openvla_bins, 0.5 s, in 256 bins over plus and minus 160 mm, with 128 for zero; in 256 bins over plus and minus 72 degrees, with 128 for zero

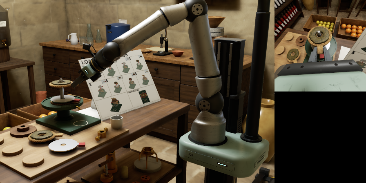R -260 -33 1410, -72 56 41, 31 -26 91, 20. Base. Camera 548, -1 -96 -28

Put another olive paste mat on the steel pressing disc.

128 172 140 128 128 128 1 128 128 128
